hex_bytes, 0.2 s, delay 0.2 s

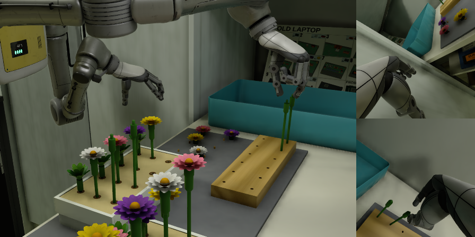R 261 263 918, 0 100 0, 87 0 -50, 11, tips 15 32 135, 17 70 136, 7 47 80, -11 43 71. L -123 388 1270, 18 92 34, -98 21 -4, 104, tips 9 10 133, 25 -112 135, 6 -113 135, -11 -113 131. Base. Camera 459, 0 34 94, 100 1 0

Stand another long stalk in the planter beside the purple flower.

8017FF89E800800800E5E800800800800800800800800800800800800800800800800800800000800800800800800800800800800800800800800800800
